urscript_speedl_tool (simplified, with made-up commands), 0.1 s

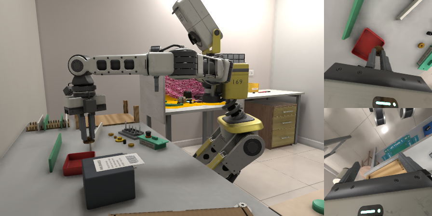R -32 107 1295, 0 100 0, 0 0 -100, 110. L -229 193 663, 1 100 0, 77 -1 64, 14. Base. Camera 1022, 0 17 99, 100 2 0

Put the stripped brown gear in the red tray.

right: speedl(in_tool([0.000, 0.000, 0.000, 0.00, 0.00, 0.00]), a=5)
right: rq_move(0)
left: speedl(in_tool([-0.049, -0.080, 0.059, 0.00, 0.00, 0.00]), a=5)
left: rq_move(235)
set_base([0.000, 0.000, 0.00])
